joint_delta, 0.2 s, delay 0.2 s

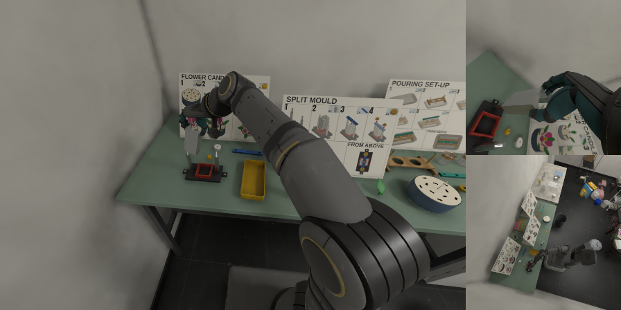R joints -72 7 -45 84 38 49 -60, 447 318 239, 28 15 -95, 31 92 24, 40, tips 13 15 104, 20 67 105, 5 67 105. Torso joints 427. Base. Camera 21 166 553, 72 6 -69, 9 -100 0

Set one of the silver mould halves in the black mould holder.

R549555543557551510275485t502532490i499482497m500485496 B500500500
